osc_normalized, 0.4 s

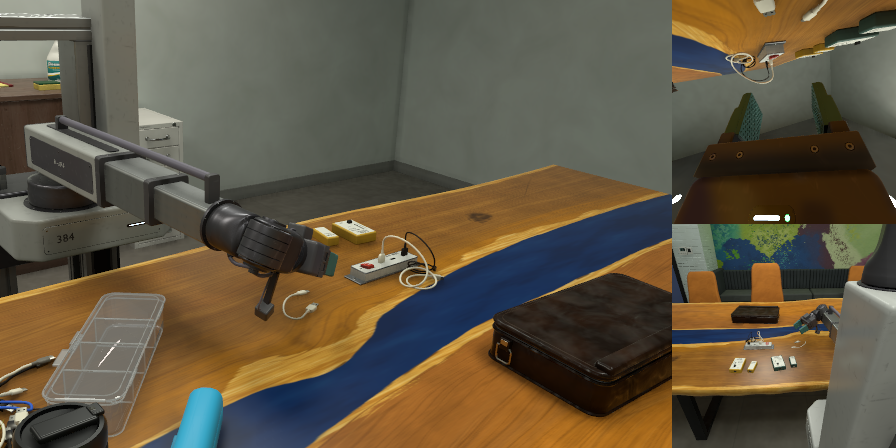R 649 188 98, -35 82 -45, -92 -39 0, 62. Base. Camera 1450 -521 545, -68 65 -33, 67 74 6

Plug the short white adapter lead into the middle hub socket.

[-0.001, 0.000, -0.237, 0.019, 0.009, 0.000, -0.32, 0.000, 0.000, 0.000]
